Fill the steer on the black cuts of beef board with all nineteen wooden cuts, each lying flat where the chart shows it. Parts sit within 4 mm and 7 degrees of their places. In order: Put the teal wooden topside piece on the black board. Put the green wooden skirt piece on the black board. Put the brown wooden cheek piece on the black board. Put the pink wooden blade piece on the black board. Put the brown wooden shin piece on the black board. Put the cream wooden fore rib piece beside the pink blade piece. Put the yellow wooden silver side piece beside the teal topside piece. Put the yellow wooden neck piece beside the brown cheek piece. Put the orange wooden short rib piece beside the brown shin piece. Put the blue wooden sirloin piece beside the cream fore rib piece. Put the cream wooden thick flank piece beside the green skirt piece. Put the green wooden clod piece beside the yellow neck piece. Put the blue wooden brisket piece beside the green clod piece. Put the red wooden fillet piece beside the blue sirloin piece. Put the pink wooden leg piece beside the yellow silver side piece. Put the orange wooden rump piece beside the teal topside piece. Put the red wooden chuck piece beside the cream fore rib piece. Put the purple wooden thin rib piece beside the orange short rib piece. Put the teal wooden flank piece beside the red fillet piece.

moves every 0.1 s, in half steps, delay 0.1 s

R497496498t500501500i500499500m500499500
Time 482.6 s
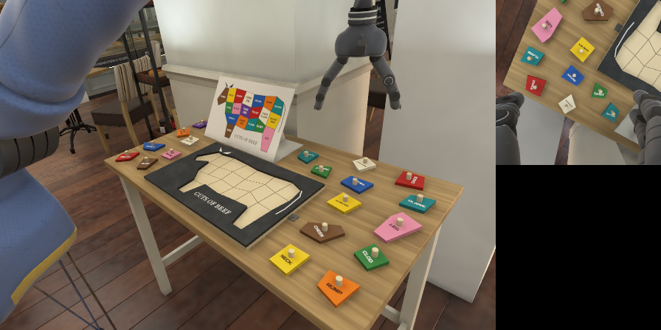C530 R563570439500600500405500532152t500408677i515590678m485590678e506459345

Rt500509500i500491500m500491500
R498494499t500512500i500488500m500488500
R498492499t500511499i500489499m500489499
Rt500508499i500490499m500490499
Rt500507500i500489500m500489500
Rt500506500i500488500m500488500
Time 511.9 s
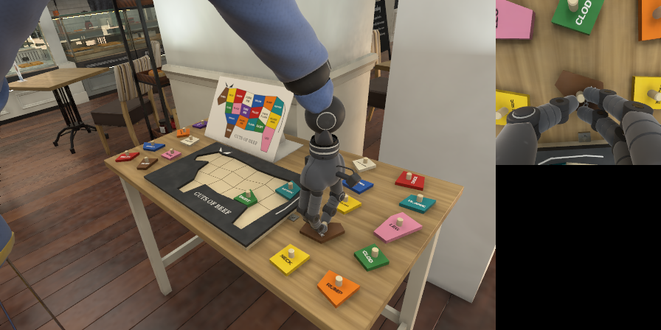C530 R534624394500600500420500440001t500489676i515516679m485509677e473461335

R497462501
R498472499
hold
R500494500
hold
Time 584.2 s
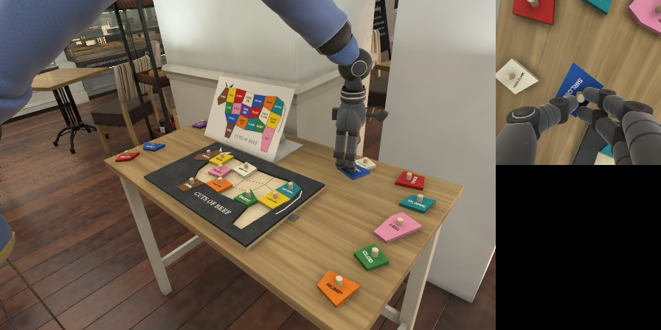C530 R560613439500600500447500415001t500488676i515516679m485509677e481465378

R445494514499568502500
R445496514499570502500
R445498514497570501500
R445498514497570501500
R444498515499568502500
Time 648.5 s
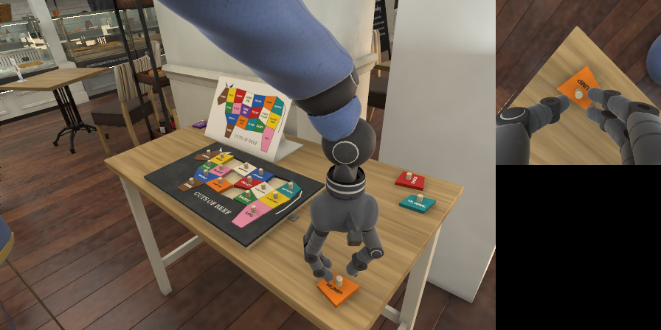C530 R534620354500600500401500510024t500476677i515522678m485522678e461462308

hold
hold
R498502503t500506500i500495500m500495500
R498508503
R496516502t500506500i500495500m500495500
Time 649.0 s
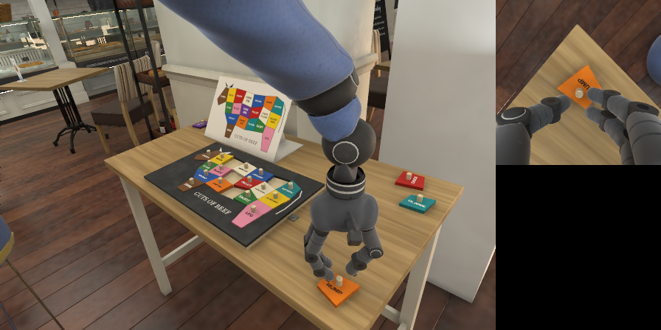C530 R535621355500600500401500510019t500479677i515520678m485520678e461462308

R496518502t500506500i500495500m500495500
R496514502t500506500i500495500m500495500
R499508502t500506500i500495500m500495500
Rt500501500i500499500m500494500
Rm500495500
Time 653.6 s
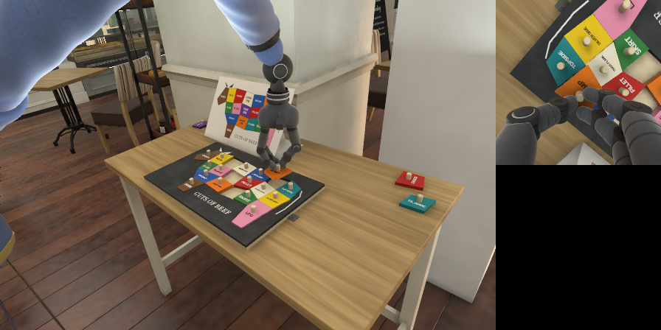C530 R512614448495600497400496508001t500488677i515515679m485508677e485472358

R499518497
R499506497
hold
hold
R498496499
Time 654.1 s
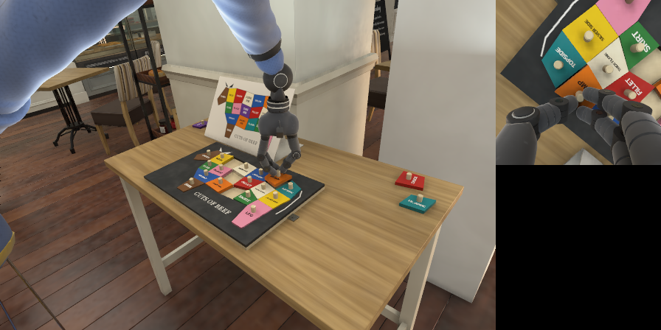C530 R512619448495600497400496508001t500488677i515515679m485508677e486475359

hold
hold
R499496497
R499496495t500503499i500493497
hold
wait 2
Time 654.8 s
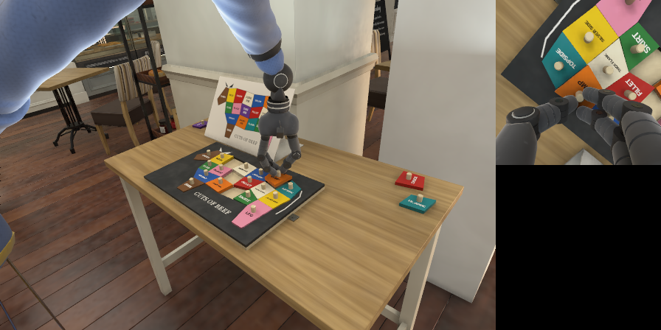C530 R512619448495600498400496508001t500488677i515515678m485508677e486475359

R498500499499500497500
R497504501
R497508501
R498510499
R499510497
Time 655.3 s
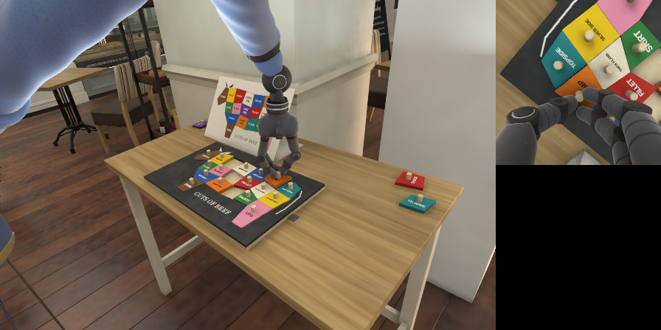C530 R512620448496600497400497508001t500488677i515515678m485508677e487476360

R497508498
R497504498
R497502498
hold
hold
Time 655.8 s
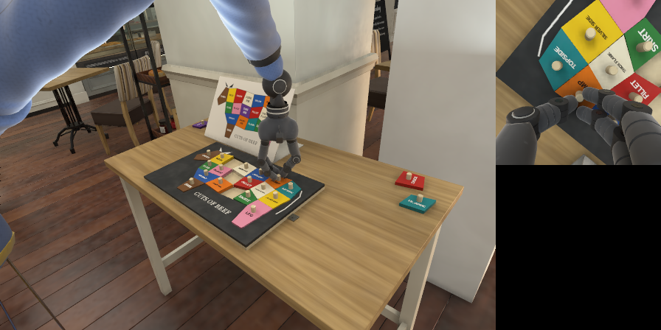C530 R512623448497600497400497508001t500488677i515515678m485508677e488477360

hold
Rt500502500i500497499
Rt500501500i500499500
Rt500498500i500501500m500502500
Rt500497500i500503500m500503500
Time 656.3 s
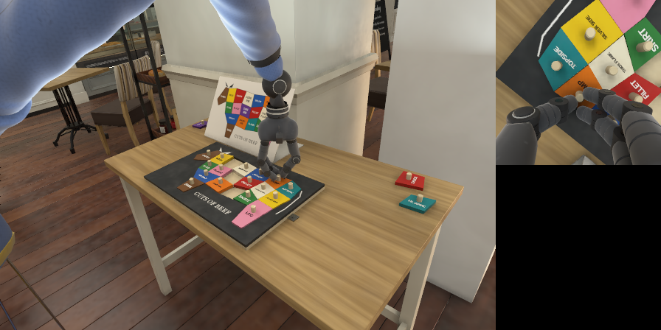C530 R512623448497600497400497508002t500487677i515516679m485508677e488477360

Rt500496499i500504499m500505500
Rt500491499i500508499m500510500
Rt500491500m500511501
Rt500494500i500503500
hold
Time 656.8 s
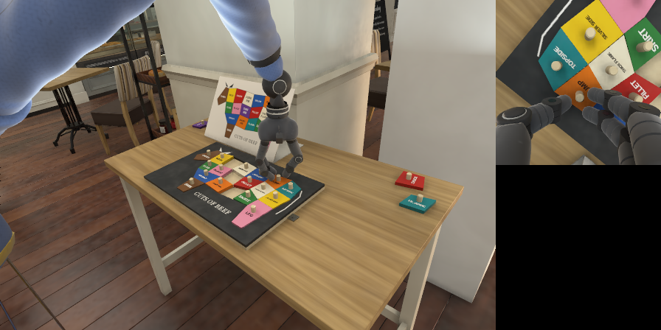C530 R512623448496600497400497508021t500478677i515523678m485519678e488477360

Rm500502500
R499488497i500499500
R499476497
R505458499
R520444498500496500500
R547446496500492500500
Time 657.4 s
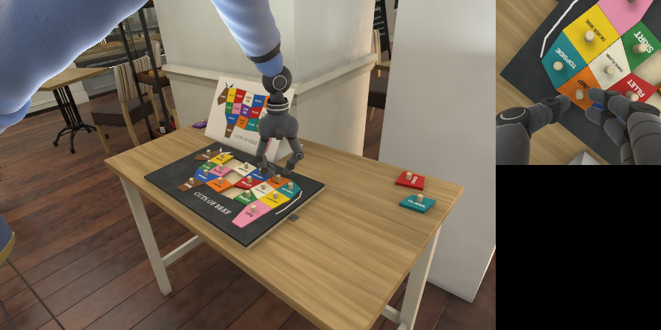C530 R513617448497600497400497508023t500477677i515522678m485522678e485473359

R578464491500490500500
R599484490501486498500
R611494490501484498500
R615496487501484498500
R614496489502484497500
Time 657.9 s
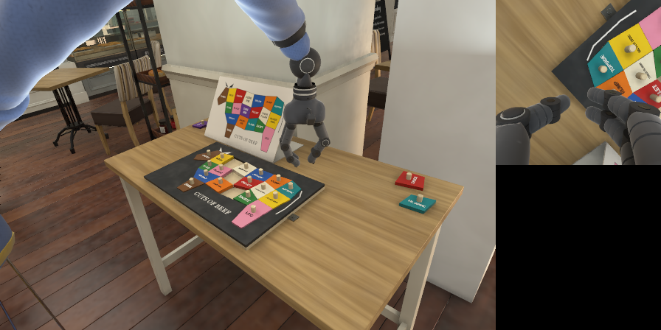C530 R537611446497600497400496496023t500477677i515522678m485522678e486473365

R614494489503484495500
R615494487503484495500
R615496487502482497500
R617496488502482497500
R611498490502484497500
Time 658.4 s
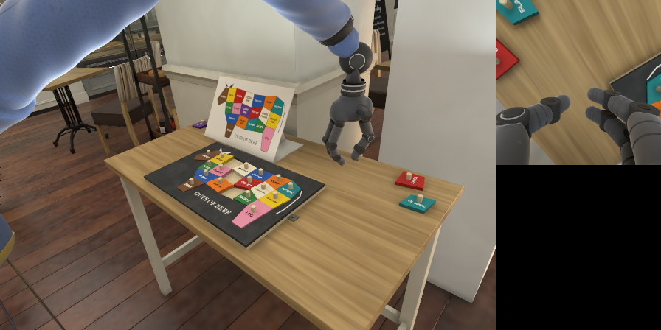C530 R567611444498600499402497480023t500477677i515522678m485522678e489479378

R601496491501486494500e523562558
R591496492501486494500e524568557
R578496491502488497500
R565500492501490498500
R558502493499492497500
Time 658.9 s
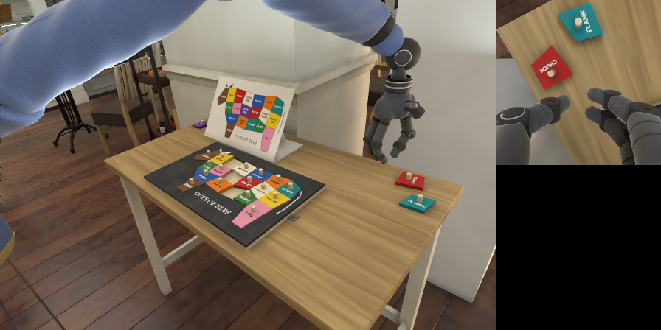C530 R592611442499600500405499469023t500477677i515522678m485522678e493492392

R550514495500494496500
R541534494502494497500
R525540497
R509534496
R498516499
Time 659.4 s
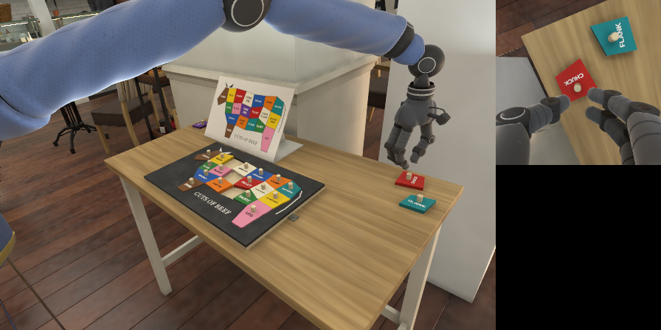C530 R603618441499600500407499464023t500477677i515522678m485522678e495502399

hold
R495496497
hold
Rt500501500m500499500
R495502497t500505500i500496500m500495500
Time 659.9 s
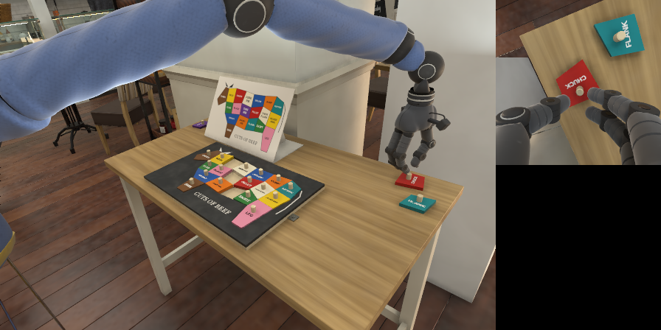C530 R604620441500600500407500464023t500477677i515522678m485522678e496504398

R495508497
R495516497t500505500i500496500m500495500
R496520495t500505500i500495500m500495500
R496518495t500505500m500495500
R495512497t500505500i500495500m500495500
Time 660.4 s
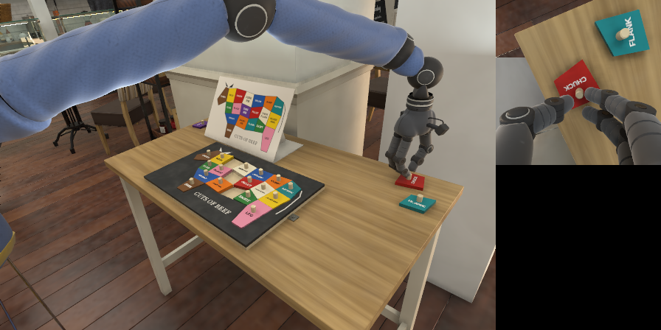C530 R604624441500600500407500464011t500483677i515518678m485516678e496506398

R495506497t500505500i500495500m500495500
Rt500499500i500501500m500495500
Rt500501500i500499500m500499500
Rt500504498i500496499m500499499
Rt500506498m500499499
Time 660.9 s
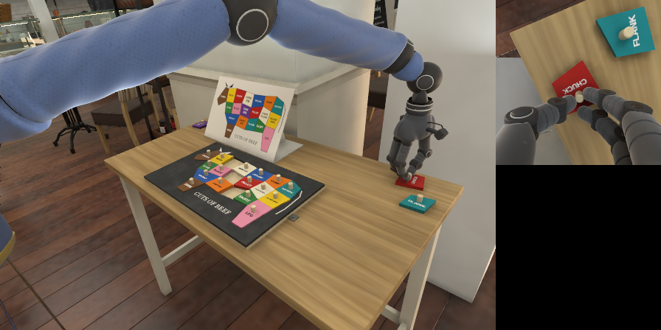C530 R604626441500600500407500464004t500485677i515516678m485509678e497507398

Ri500495498m500498499
R495492497
R495484497
R494470499
R494458499
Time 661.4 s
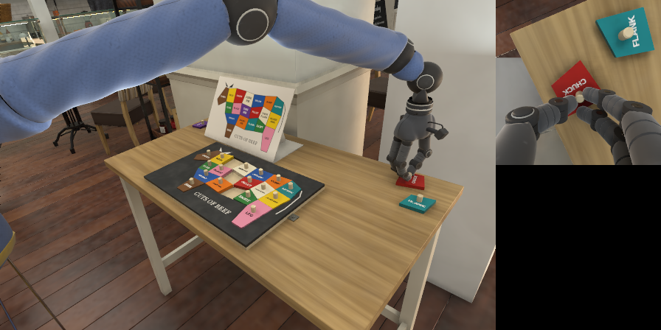C530 R604626440500600500407500464001t500488677i515515678m485508677e497507398

R494458499
R497466498
R497480498
hold
R495494497
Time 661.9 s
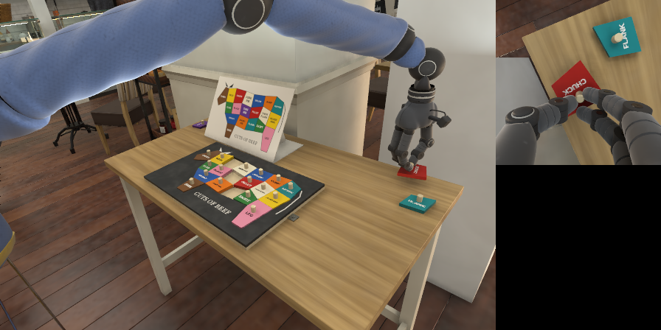C530 R604618441500600500407500464001t500488677i515515678m485508677e495502398

hold
hold
hold
hold
R492496498
hold
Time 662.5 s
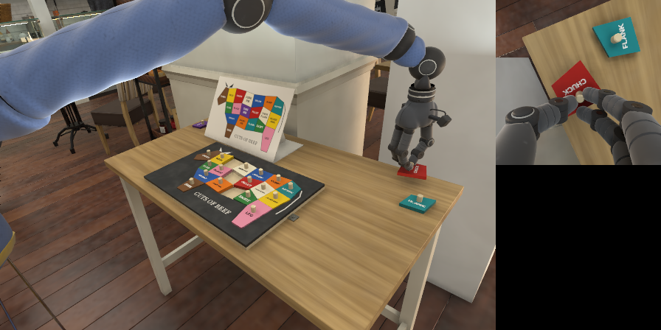C530 R604618441500600500407500464001t500488677i515515678m485508677e495502398

hold
hold
R495494497
R488488500500502500500
R479480504500506500500
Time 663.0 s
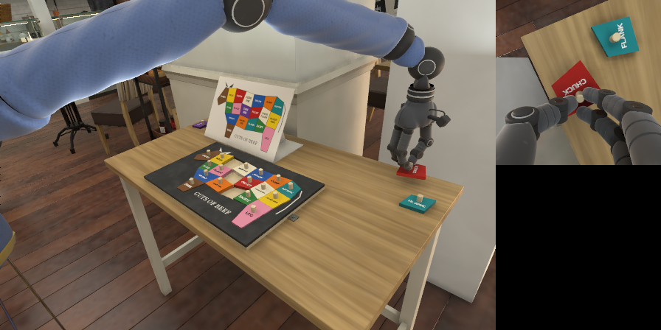C530 R603618441500600500407500464001t500488677i515515678m485508677e495501397

R459472510500516500500e493476496
R440470515500522500500e487456487
R420470520500530500500e484446481
R402480527500538500500e481444477
R387490533501546503500e486456468
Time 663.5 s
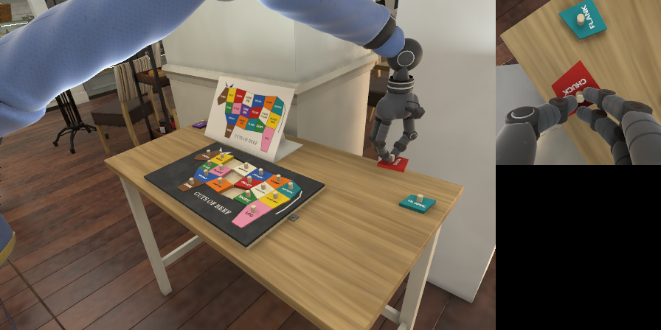C530 R589612445501600500401501483001t500488677i515515678m485508677e492489391

R382496534501548503500
R382498534501548503500
R382500534501546503500
R382498534501548503500
R382496537501548503500
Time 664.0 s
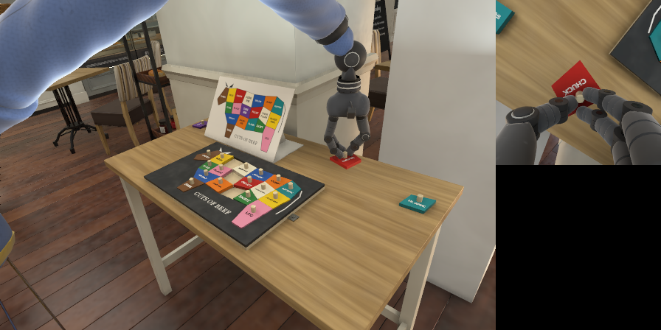C530 R559611454501600500403501525001t500488676i515515678m485508677e489478377

R382496537500548504500
R381498536500546504500
R381500536501546503500
R383498535501548503500
R383498535501548503500e512528503
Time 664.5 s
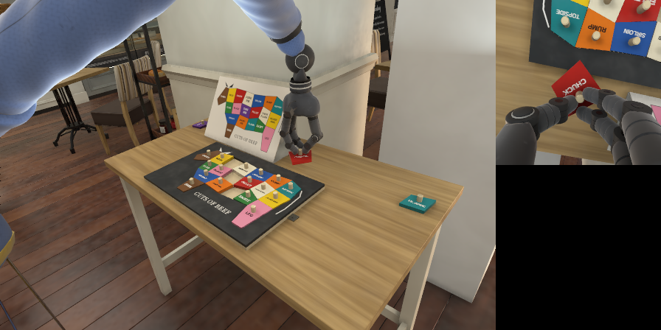C530 R529611464500600500423500563001t500488676i515515678m485508677e490480369

R382498537501548503500
R382498537501546503500
R383498535501546503500
R383498535501546503500
R386498534501546503500
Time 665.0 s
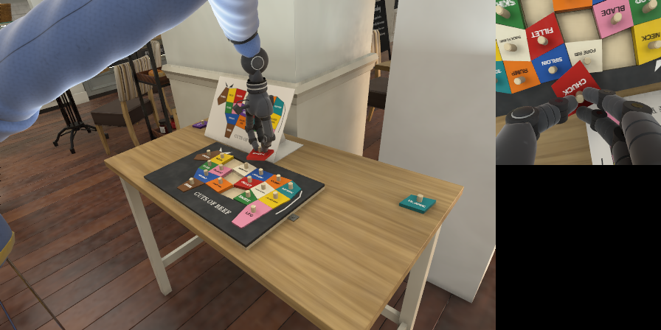C530 R498611474500600501456499590001t500488676i515515678m485508677e493486369

R398500530501540503500e512534535
R422504521499532502500e502508536
R450512514499520502500e498496531
R475526506502510501500
R491534499
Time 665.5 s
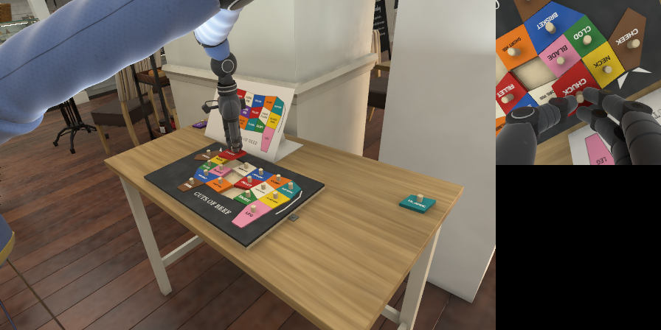C530 R478615480500600501484499599001t500488676i515515678m485508677e494492377

R499528497t500503499i500494498
R501514498
R498504499500500500500
hold
R497496498
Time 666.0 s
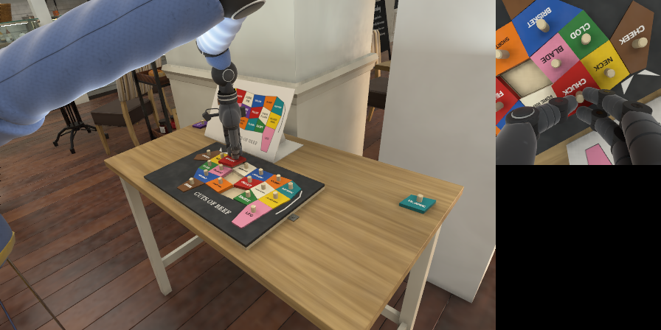C530 R478619480500600501484499599001t500487677i515515678m485508677e495494378

hold
hold
hold
R501498498
hold
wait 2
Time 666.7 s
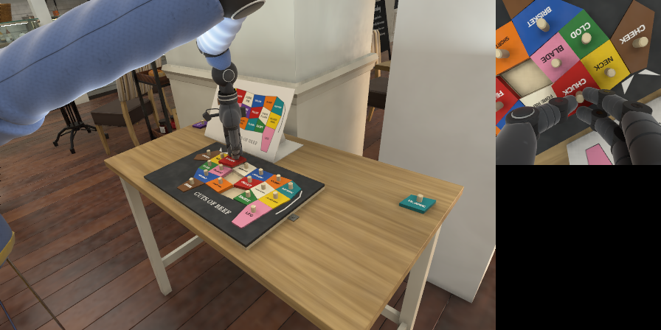C530 R478619480500600501484499599001t500487677i515515678m485508677e495495378

R498498499499502502500
R498500499
R498506499
R498510499
R498510499
R499508497
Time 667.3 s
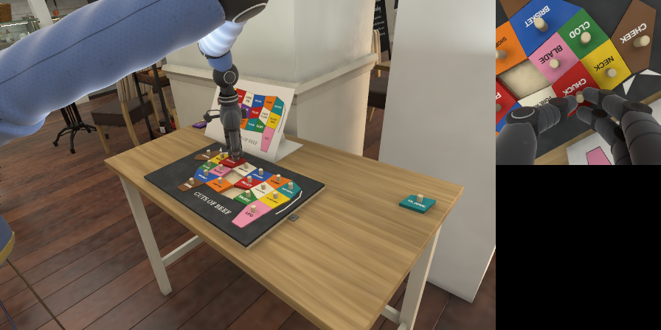C530 R478621480499600501485499599001t500487677i515515678m485508677e496496379

R499504497
hold
hold
hold
Rt500501500i500497499
Rt500499500i500499500
